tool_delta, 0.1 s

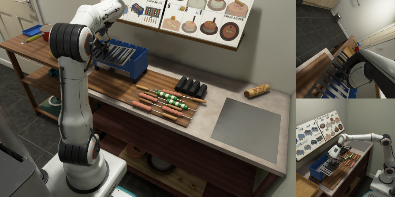R -227 571 1066, 18 94 29, -91 5 41, 7, tips 21 53 176, 34 81 178, 9 80 178, -15 61 79, -31 60 72. Base. Camera 1678, 2 66 75, 100 -3 0

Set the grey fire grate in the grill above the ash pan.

R446495510499499502493t505530488i497484494m499485493r500501500l501500500
